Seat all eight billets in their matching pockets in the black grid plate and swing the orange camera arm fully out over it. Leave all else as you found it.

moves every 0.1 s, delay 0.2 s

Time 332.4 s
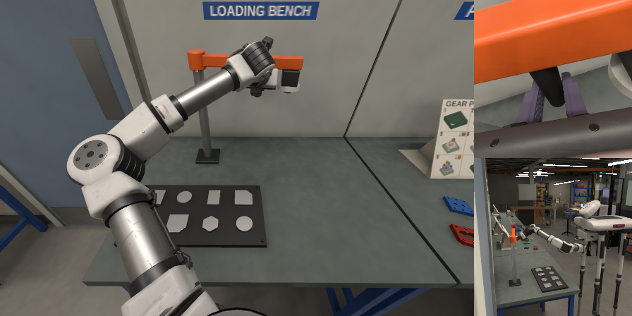C539 R516554416516552584598499481024e439554314 E500539

R490502469500518501500
R488502470499518501500
R486502471499519502500
R484503472500519501500
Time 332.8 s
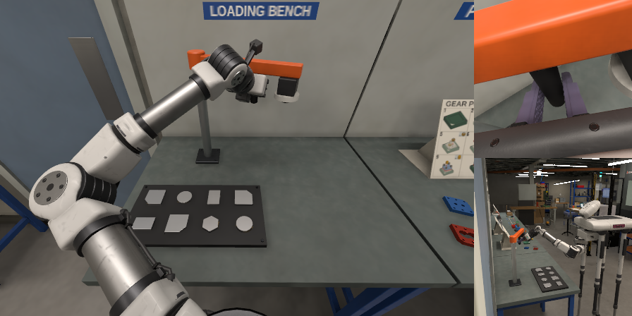C539 R512554403538552577590499456024e428562305 E500539

R482503473500518501500
R480503474500518501500
R479503476500518502500
R477503478499518501500
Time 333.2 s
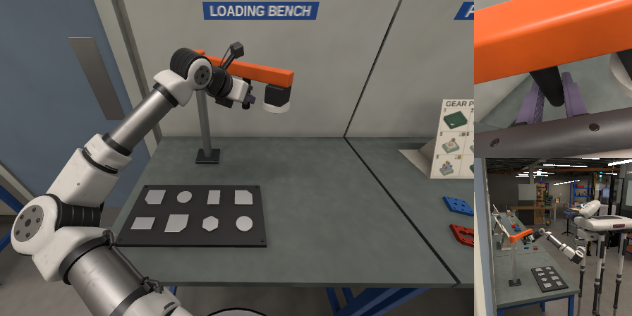C539 R506553391557551564575499433024e421572297 E500539

R476503479499518501500
R474503481500519501500
R473503482500519501500
R471503485499518501500
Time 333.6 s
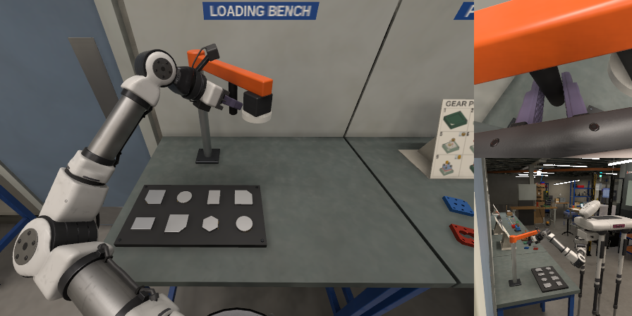C539 R496553382572552547555500416024e419580294 E500539

R470503487499518501500
R469503489499518501500
R468502491499518501500
R467502493499518501500
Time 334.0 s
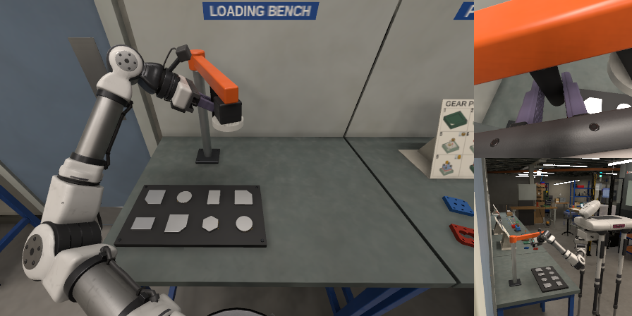C539 R485553375582552526530500405024e419583295 E500539

R468502495499517501500
R475502498499513501500e504485508
R484502500499508501500
R492502501e500490500
